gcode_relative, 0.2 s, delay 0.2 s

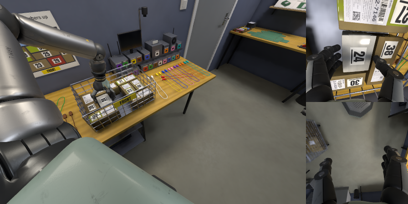R 438 -305 395, 0 0 -100, 48 88 0, 126, tips 0 -75 145, 23 74 147, 0 74 147, -23 74 147. L 397 554 90, -17 8 -98, -89 41 19, 82, tips 0 51 145, 23 -49 147, 0 -49 147, -23 -49 147. Base. Head 29 49. Camera 122 39 615, 58 32 -75, 48 -88 0

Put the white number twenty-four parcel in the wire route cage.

T2 G91 G1 X2.4 Y-1.2 Z3.0 A0.0 B0.0 C0.0 S80.3
T2 M100 (thumb) 0.0 -1.8 0.0
